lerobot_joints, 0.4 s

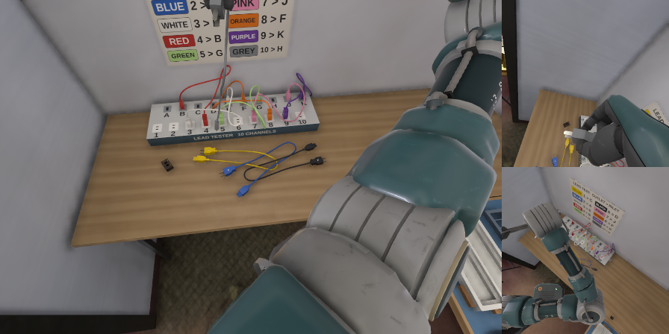R joints -27 100 70 109 121 -88 10, 384 -274 554, -8 15 -99, 86 50 0, 2, tips 12 34 125, 16 57 126, 7 45 63, -10 43 56, -22 42 50. Torso joints 785. Base. Head -45 57. Camera 101 -55 693, 38 -38 -84, -71 -71 0
{"j1.pos": -26.7, "j2.pos": 99.7, "j3.pos": 70.1, "j4.pos": 109.5, "j5.pos": 120.9, "j6.pos": -88.0, "j7.pos": 10.3, "grip.pos": 2, "thumb_x.pos": 12.4, "thumb_y.pos": 33.8, "thumb_z.pos": 124.6, "index_x.pos": 15.8, "index_y.pos": 57.3, "index_z.pos": 125.8, "middle_x.pos": 6.6, "middle_y.pos": 44.7, "middle_z.pos": 62.7, "ring_x.pos": -9.9, "ring_y.pos": 42.7, "ring_z.pos": 55.6, "little_x.pos": -21.9, "little_y.pos": 41.7, "little_z.pos": 50.4, "t1.pos": 785.4, "forward.pos": 0.0, "left.pos": 0.0, "turn_left.pos": 0.0, "pan.pos": -44.8, "tilt.pos": 57.3}

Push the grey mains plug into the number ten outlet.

{"j1.pos": -26.7, "j2.pos": 99.7, "j3.pos": 70.1, "j4.pos": 109.7, "j5.pos": 120.8, "j6.pos": -87.8, "j7.pos": 10.7, "grip.pos": 0, "thumb_x.pos": 18.1, "thumb_y.pos": 63.5, "thumb_z.pos": 111.8, "index_x.pos": 21.5, "index_y.pos": 28.2, "index_z.pos": 111.0, "middle_x.pos": 6.6, "middle_y.pos": 44.7, "middle_z.pos": 62.5, "ring_x.pos": -10.2, "ring_y.pos": 42.1, "ring_z.pos": 55.9, "little_x.pos": -21.4, "little_y.pos": 41.3, "little_z.pos": 50.7, "t1.pos": 785.4, "forward.pos": 0.2, "left.pos": 0.0, "turn_left.pos": 0.0, "pan.pos": -44.8, "tilt.pos": 57.3}
